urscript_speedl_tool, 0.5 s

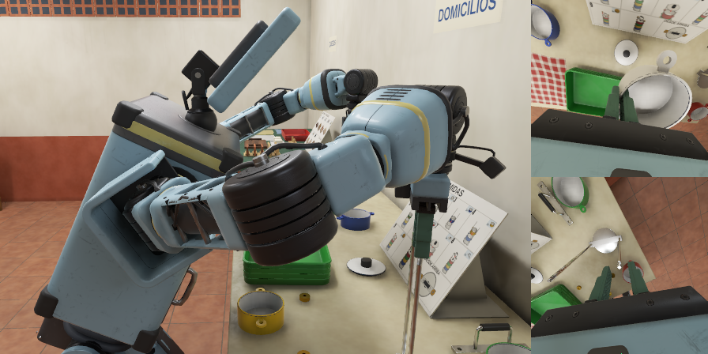R 241 266 603, 0 100 0, -27 0 -96, 30. L 260 246 1165, 0 100 0, -3 0 -100, 4. Base. Camera 580, 0 25 97, 100 0 0

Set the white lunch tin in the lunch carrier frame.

speedl(in_tool([0.000, 0.000, 0.080, 0.00, 0.00, 0.00]), a=5) # right
rq_move(185) # right
speedl(in_tool([0.000, 0.000, 0.000, 0.00, 0.00, 0.00]), a=5) # left
rq_move(255) # left
set_base([0.000, 0.000, 0.000])
